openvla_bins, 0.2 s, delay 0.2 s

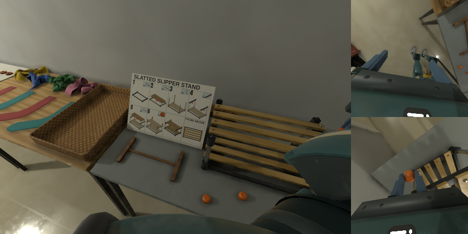R 627 50 551, 0 74 67, -64 52 -57, 27. L -447 118 260, 0 74 67, 90 -29 32, 110. Base. Camera 1406, 0 -74 -67

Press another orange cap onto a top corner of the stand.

110 101 125 128 109 110 37 128 128 128 128 128 128 255 128 128 128
